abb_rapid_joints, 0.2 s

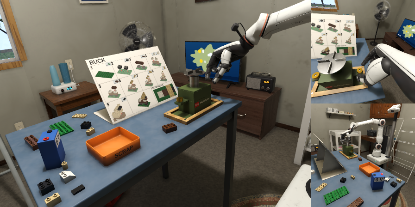R joints 29 -9 113 27 51 -29, 586 -118 128, 21 45 -87, 91 -42 0, 22, tips 21 36 177, 21 97 178, 9 62 105, -14 57 94, -30 56 85. Torso joints 251. Base. Camera 57 679 398, 71 -60 -37, -67 -74 -9
MoveAbsJ [29.4,-8.7,112.8,26.5,50.8,-29.1], vmax, fine, tool0;
g_MoveTo 22.0;
Set_thumb [21.3,36.1,176.6];
Set_index [21.5,96.7,178.1];
Set_middle [8.9,62.1,105.3];
Set_ring [-13.8,57.0,93.6];
Set_little [-30.2,55.7,84.6];
Set_torso [251.2];
Set_base [0.0,0.0,0.0];

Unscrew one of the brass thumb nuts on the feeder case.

MoveAbsJ [28.5,-9.2,113.7,25.8,48.6,-25.8], vmax, fine, tool0;
g_MoveTo 19.2;
Set_thumb [21.3,39.1,176.1];
Set_index [21.5,94.2,177.6];
Set_middle [8.8,61.7,105.3];
Set_ring [-13.9,57.0,94.0];
Set_little [-29.4,55.8,84.1];
